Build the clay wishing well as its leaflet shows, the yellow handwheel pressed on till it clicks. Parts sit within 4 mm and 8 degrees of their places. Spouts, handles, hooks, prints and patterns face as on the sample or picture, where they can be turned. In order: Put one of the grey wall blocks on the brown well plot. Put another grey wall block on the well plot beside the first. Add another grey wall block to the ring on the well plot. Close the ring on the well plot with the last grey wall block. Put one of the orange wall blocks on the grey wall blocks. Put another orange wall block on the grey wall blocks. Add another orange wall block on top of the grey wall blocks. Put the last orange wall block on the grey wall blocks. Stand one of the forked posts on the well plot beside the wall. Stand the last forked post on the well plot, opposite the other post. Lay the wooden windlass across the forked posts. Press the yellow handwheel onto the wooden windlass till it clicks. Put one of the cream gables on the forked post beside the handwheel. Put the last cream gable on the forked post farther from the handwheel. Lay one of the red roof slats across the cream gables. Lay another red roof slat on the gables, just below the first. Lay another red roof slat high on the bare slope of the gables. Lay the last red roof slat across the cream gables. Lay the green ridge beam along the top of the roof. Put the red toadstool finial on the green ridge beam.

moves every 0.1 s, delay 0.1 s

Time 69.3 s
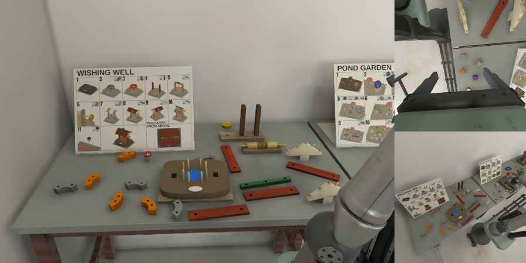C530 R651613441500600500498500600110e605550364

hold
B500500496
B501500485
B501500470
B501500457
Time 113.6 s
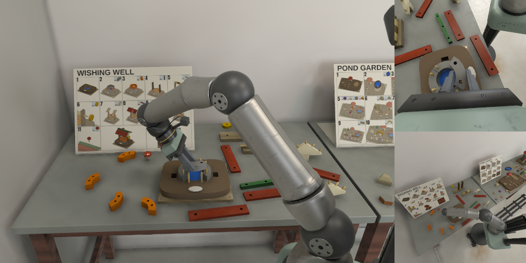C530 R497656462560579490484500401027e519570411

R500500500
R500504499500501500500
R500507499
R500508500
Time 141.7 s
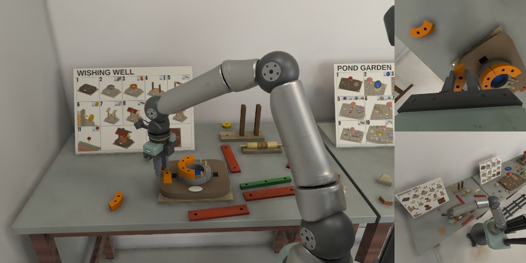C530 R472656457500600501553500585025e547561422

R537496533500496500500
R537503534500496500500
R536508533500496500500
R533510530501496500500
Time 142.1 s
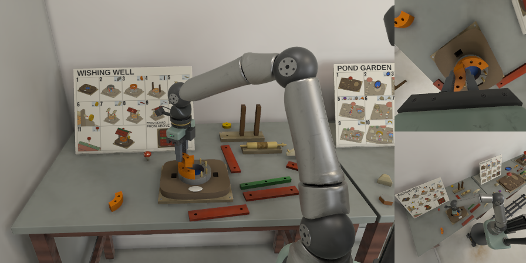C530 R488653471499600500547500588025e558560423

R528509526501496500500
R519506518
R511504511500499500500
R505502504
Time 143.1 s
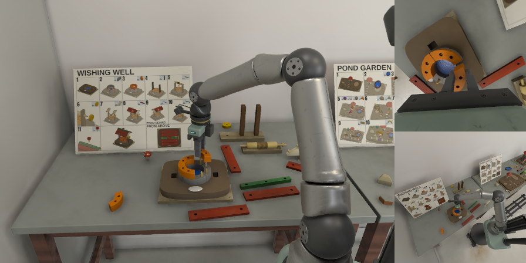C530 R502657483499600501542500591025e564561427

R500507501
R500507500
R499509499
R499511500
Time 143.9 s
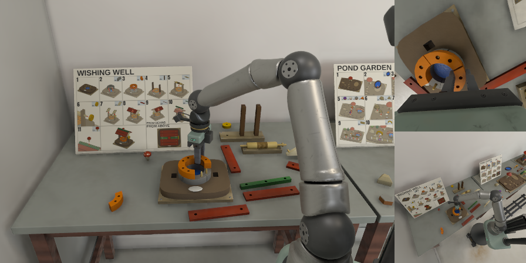C530 R502665483500600499539501592025e562564431

hold
R500500500
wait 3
R500500500500500500511
hold
hold
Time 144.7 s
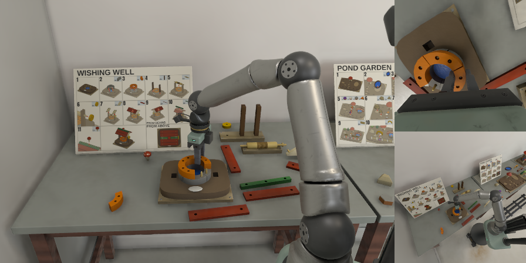C530 R501665483500600499539501592036e562564431

hold
R500498500
R500494500
R500487500
R500477500500501500500
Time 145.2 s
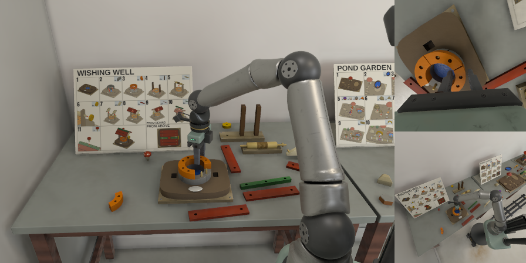C530 R501664483500600499539501592036e562564431

R499472500500502500506
R496477498500504500500
R489484495500507500500
R479491489500510499500
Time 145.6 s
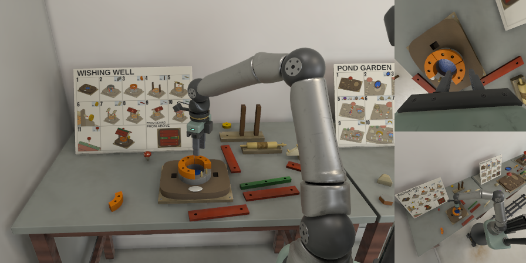C530 R501654483499600499543501590042e563561426

R470495485500514499500
R463498483500516500500
R461500481500517500500
R460501480500517500500
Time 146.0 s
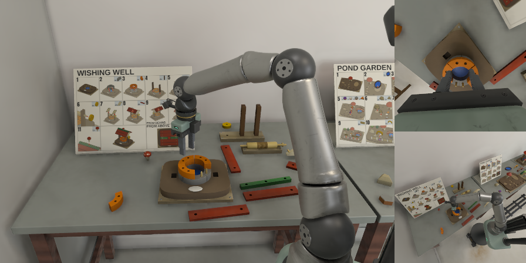C530 R488651477500600499560500580042e555561425

R459500480500517500500e477507500
R460501481500517500500e476509501
R460503481500517500500e474509499
R460505480500517500500e472511498
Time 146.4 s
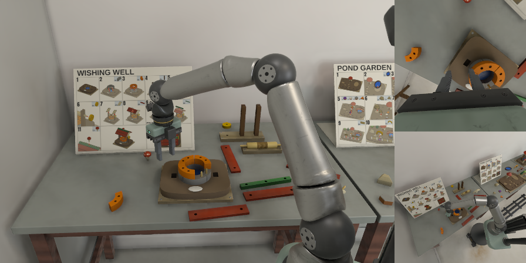C530 R470651469500600499579500562042e544565425

R460509481501517500500e471513498
R460514481501517500500
R461519481500517501500
R462523481500517501500
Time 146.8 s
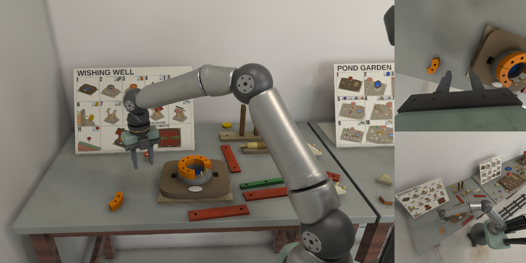C530 R452655460501600500592499539042e530570424

R465524483500516500500
R471522485500513500500
R478518489500509501500
R485511493500506501500
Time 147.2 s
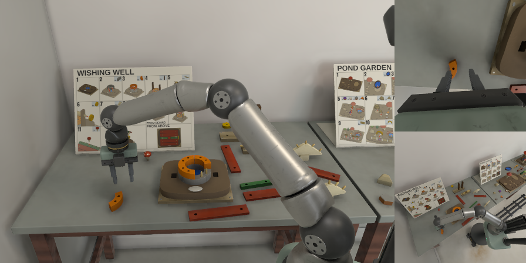C530 R437665453501600500599499516042e517579423

R492506496500504500500
R497503499
hold
R500500500
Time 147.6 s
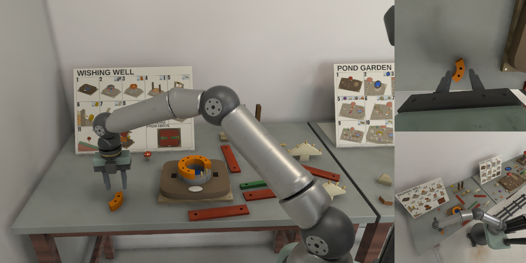C530 R432669451500600500600500509042e513583422

hold
hold
R501503500
R501508500
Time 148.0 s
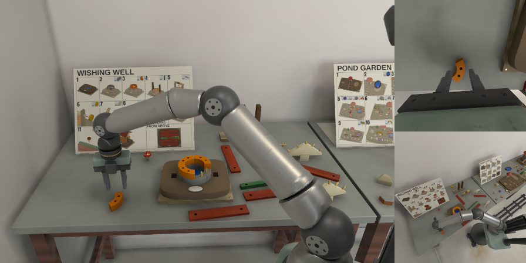C530 R432669451500600500600500509042e513582422

R501515500
R501520500501500501500
R500520500
R500517500500500500500
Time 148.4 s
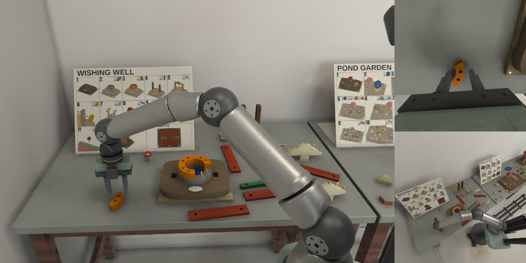C530 R433675451500600500600500509042e512584423

R500514500
R500509500
hold
hold
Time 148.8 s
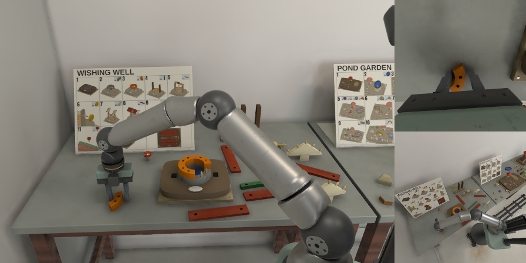C530 R432681451500600500600500509042e511586424

R500500500500500500471
hold
hold
hold
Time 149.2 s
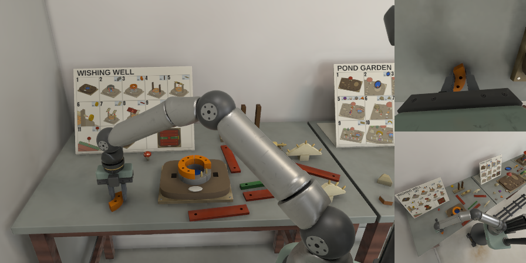C530 R432681451500600500600500509025e511586424

R500499500
R500494500
R500488500
R500485500
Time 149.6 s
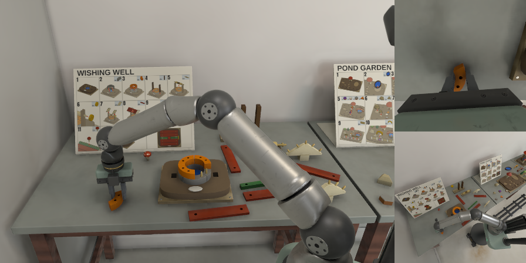C530 R432679451500600500600500509025e511586423

R500486500e505496501
R500492500
hold
R500500500
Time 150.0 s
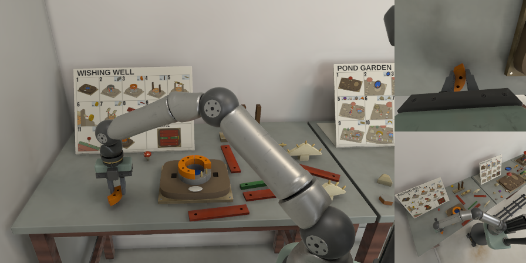C530 R432675451500600500600500509025e513584423

hold
R501499500
R504496501500501500500
R510491503500502500500
R519482505500504500500
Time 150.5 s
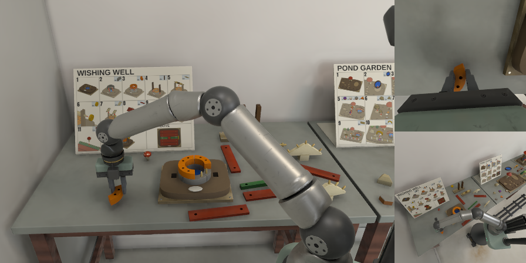C530 R434674451500600500600500508025e513583423

R527474507500505500500
R534469508500506500500
R539468509500508500500
R543470511499509499500
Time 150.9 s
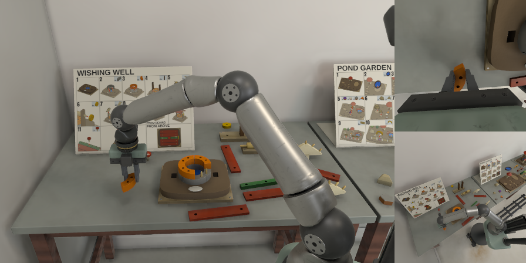C530 R447662454499600501600501500025e523573421

R546475512499509499500
R548483512500509500500
R550491512500510500500
R552498513500510499500
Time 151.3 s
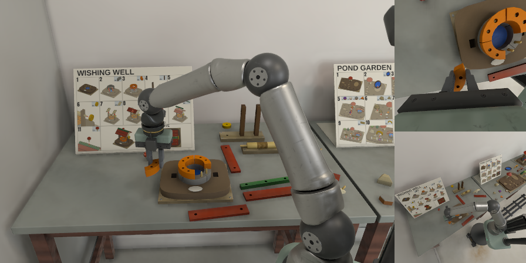C530 R468652459499600501599501485025e538561416

R552503514500510499500e527487492
R551506513500511500500e526489493
R550508513500510500500
R546509511500509499500
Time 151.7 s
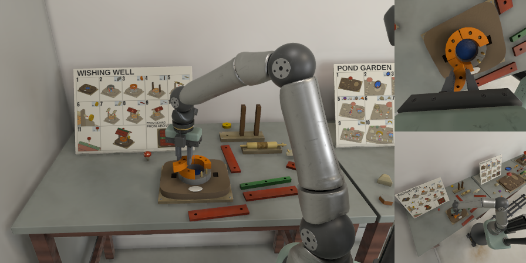C530 R491654465500600501595501469025e550555411

R539508509500508499500
R528506507500506500500
R517503505500503500500
R507501502
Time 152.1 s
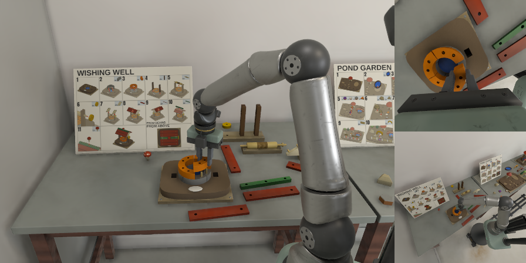C530 R507657468500600501591500459025e557552409

hold
hold
hold
R500502500
R500505499499499500500
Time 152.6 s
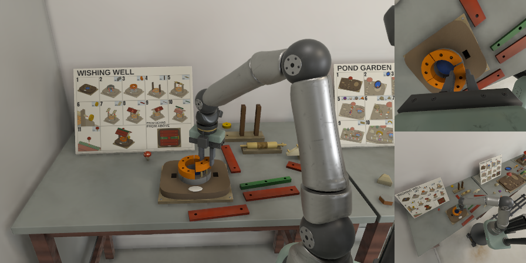C530 R507657468500600501591500459025e557552408

R500506500
R500507500
R499509500
R499511500
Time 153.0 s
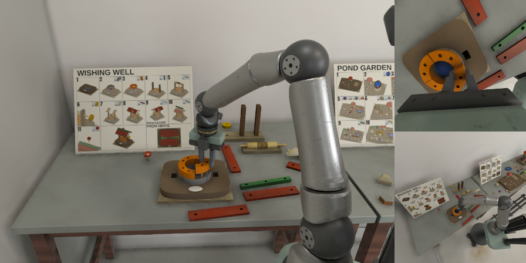C530 R507660468500600500592500460025e557553410

R500512500
R500509501
R500505500
hold
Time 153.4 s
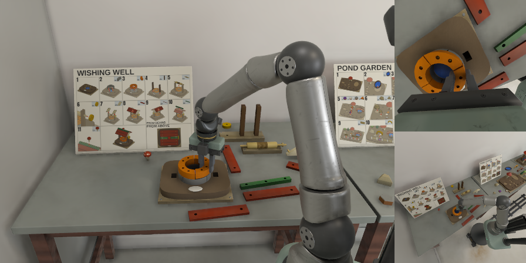C530 R507665468500600500592500460025e555554412

hold
hold
R500500500500500500511
hold
hold
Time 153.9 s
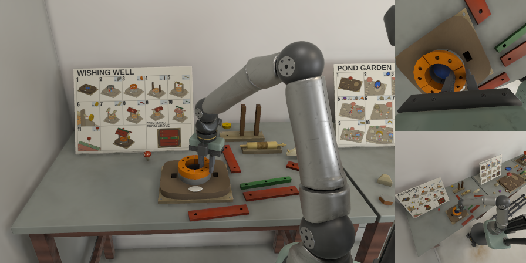C530 R507665468500600500592500460026e555554412

hold
R500499500
R500494500
R500487501
R502477505501499500500
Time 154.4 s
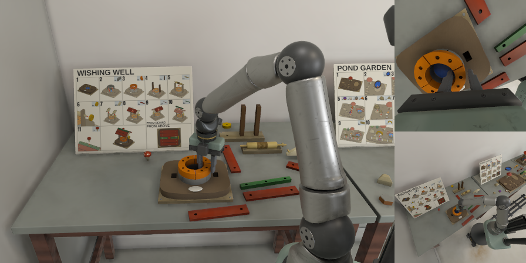C530 R507664468500600500592500460036e556554412

R506470512
R512470524502497500500
R518472536503495500497
R521473542503494500500
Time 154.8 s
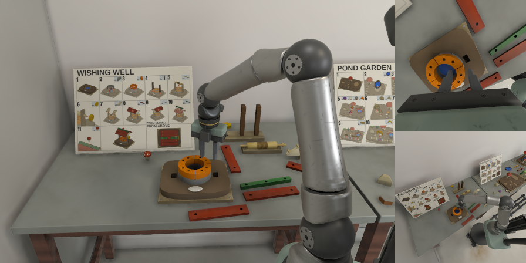C530 R510652474500600502593501462036e558552409

R522475543504494500500e509504513
R522479545504493500500
R523482547504493499500
R523487548505493499500
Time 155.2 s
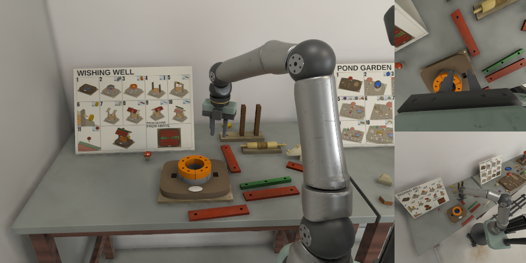C530 R520641493500600507596502472033e562554414

R524492548505493499500
R525497549504493499500
R525500550504493499500
R524500549505493500500
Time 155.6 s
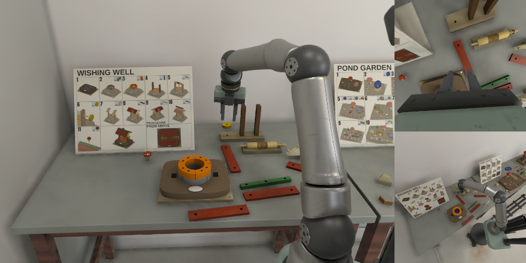C530 R531637515500599513598502483033e564560425

R524500549505493500500e510522529
R524500549505493499500e509526531
R525501549505494498500e507529531
R522500544505494499500
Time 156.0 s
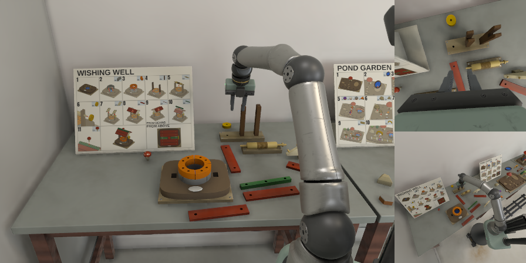C530 R543637537499598520600502494033e568570438

R518500538504495499500
R513500528503496499500
R507500517
R504499507501499500500
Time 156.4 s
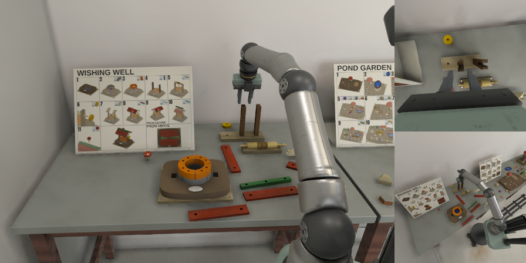C530 R551637553499597525600500502033e569583450

R501500502
hold
hold
R499506500
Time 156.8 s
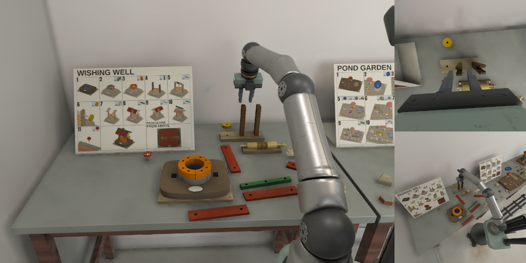C530 R552637555499597525600500503033e569585451

R497512501501501500500
R497520502
R498526502500501499500
R500528503
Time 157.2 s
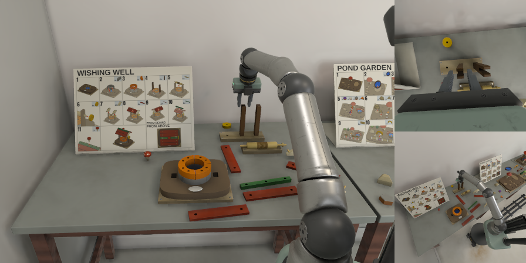C530 R551644556499596526600500502033e569585451

R500526504500500500500
R500519503
R500512501
R500505500
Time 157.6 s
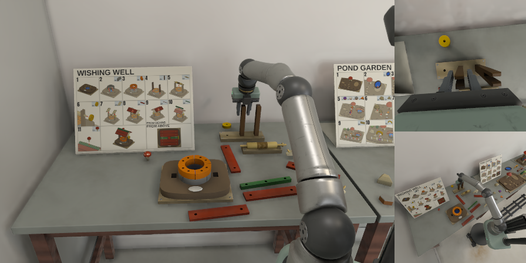C530 R551654557500597526600500502033e569588453

R500501500
hold
R500500500500500500474
hold
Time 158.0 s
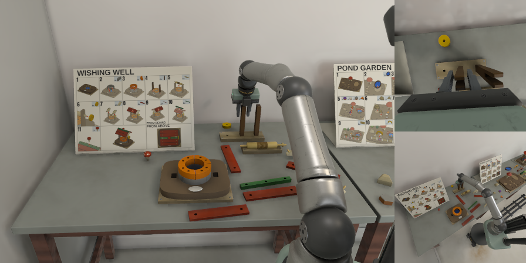C530 R551655557500597526600500502029e569588453

hold
hold
R500498500
R500493500
R499486500
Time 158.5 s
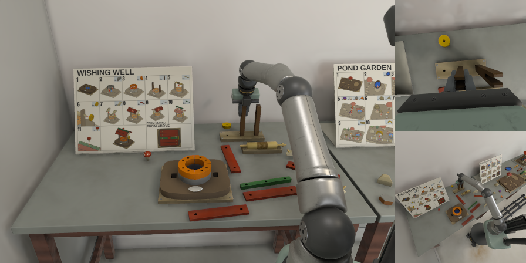C530 R551654557500597526600500502018e569588453

R499480500
R500480500
R500484500
R500491500
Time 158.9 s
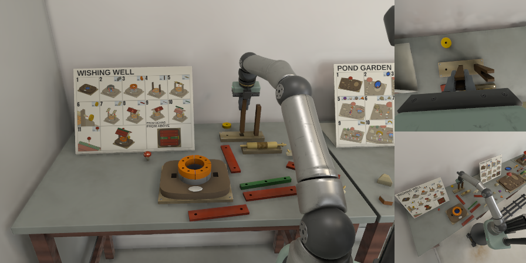C530 R551646557500597526600500502018e568587453

hold
hold
hold
R498497495
R495494488
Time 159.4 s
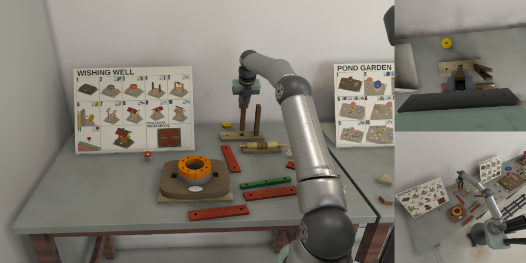C530 R551645557500597526600500502018e568587453

R491488478
R487485469
R484481460
R482481455e501464463
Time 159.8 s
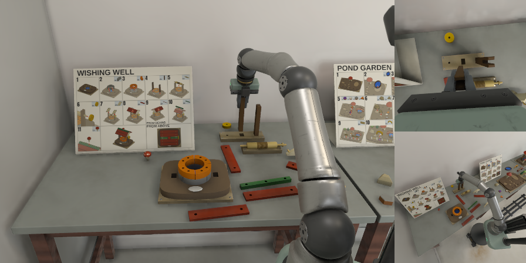C530 R547640548500596526600500502018e568576445

R481483453e501467463
R481487453e499471462
R480491452
R480494452
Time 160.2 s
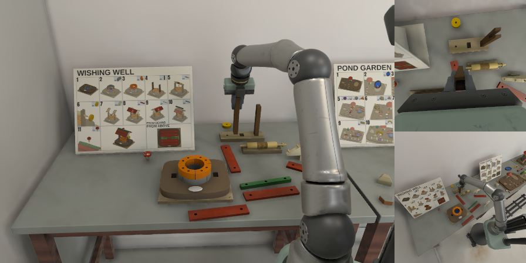C530 R538633528500596527600500502018e567561427

R480496451
R480499451
R480500451
R480501452
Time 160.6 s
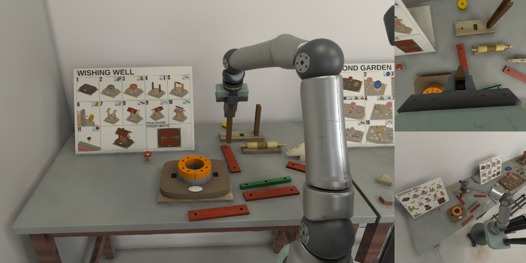C530 R529631506500596527600500502018e565552410

R480505452
R481511454
R484518461
R488522470
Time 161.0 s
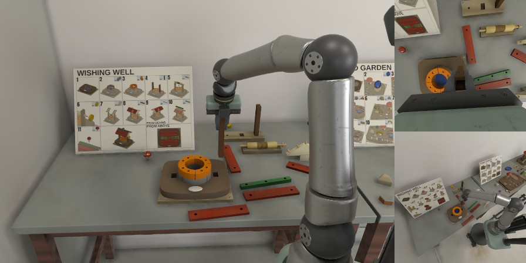C530 R520634484500596527600500502018e564547396

R492519481
R495513489
R498506496
R500502499
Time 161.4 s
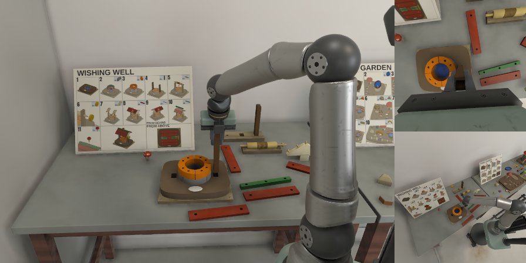C530 R516642475500596526600500502018e564547393

hold
hold
hold
R500501501
R500503501500500501500
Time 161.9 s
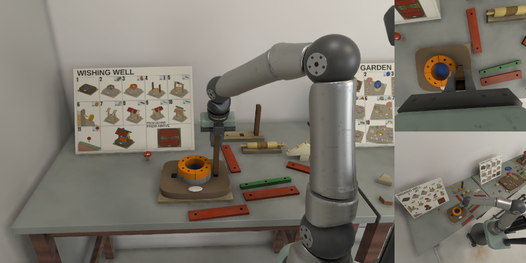C530 R516643475500597526600500502018e564547393

R500504501
R500505500
R499505500
R500505500
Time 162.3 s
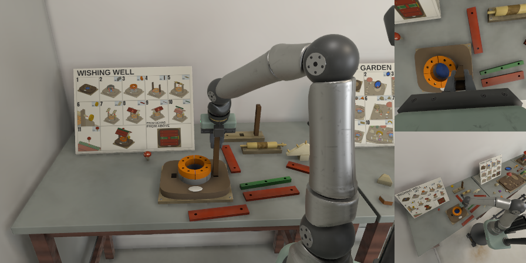C530 R516645475499597526600501502018e563547394

R501505500
R500506500
R500506500
R500505500
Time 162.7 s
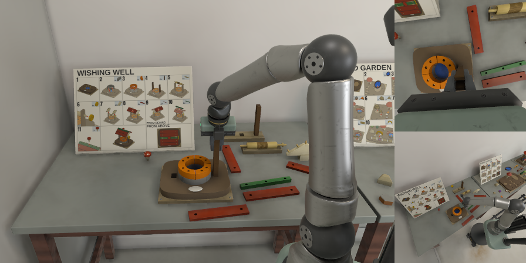C530 R516647475499597526600501502018e563547395

R500504500
R500505500
R500505500
R500505500
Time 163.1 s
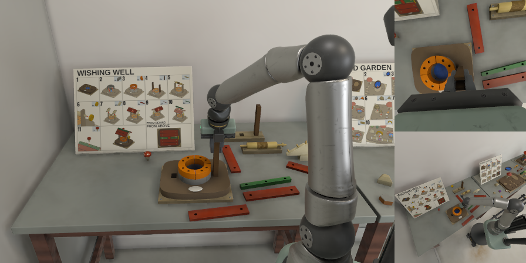C530 R516649475499597526600501502018e563547396

R500504500
R500504500
hold
hold
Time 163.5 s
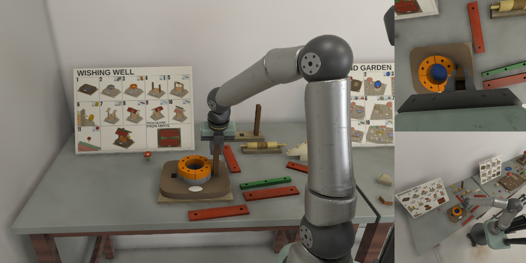C530 R516651475499597526600501502018e562548397

hold
R500500500500500500511
hold
hold
hold
